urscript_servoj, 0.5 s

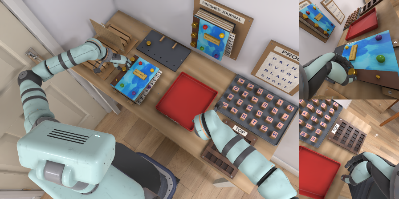R joints 104 79 -89 133 -102 82 -17, 391 -157 168, 28 65 -71, -28 -65 -71, 19, tips 12 24 104, 20 55 105, 5 56 105. L joints 37 72 -29 107 104 -68 4, 485 281 65, -2 1 -100, -66 75 2, 16, tips 12 -25 104, 20 -54 105, 5 -54 105. Torso joints 242. Base. Camera 163 -223 1029, 24 29 -92, 54 -83 -12
servoj([1.8227, 1.3825, -1.5496, 2.3174, -1.7739, 1.4300, -0.2981]) # right
rq_move(194) # right
set_thumb([0.012, 0.024, 0.104]) # right
set_index([0.020, 0.055, 0.105]) # right
set_middle([0.005, 0.056, 0.105]) # right
servoj([0.6384, 1.2543, -0.5119, 1.8738, 1.8147, -1.1954, 0.0699]) # left
rq_move(205) # left
set_thumb([0.012, -0.025, 0.104]) # left
set_index([0.020, -0.054, 0.105]) # left
set_middle([0.005, -0.054, 0.105]) # left
set_torso([0.242])
set_base([0.000, 0.000, 0.0000])

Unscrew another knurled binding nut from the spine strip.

servoj([1.8181, 1.3792, -1.5525, 2.3153, -1.7777, 1.4264, -0.2964]) # right
rq_move(192) # right
set_thumb([0.012, 0.023, 0.104]) # right
set_index([0.020, 0.056, 0.106]) # right
servoj([0.7193, 1.1763, -0.6522, 2.1364, 1.2277, -1.7411, 1.7693]) # left
rq_move(251) # left
set_thumb([0.014, -0.041, 0.098]) # left
set_index([0.019, -0.046, 0.103]) # left
set_middle([0.004, -0.046, 0.102]) # left
set_torso([0.243])
set_base([0.000, 0.000, 0.0002])
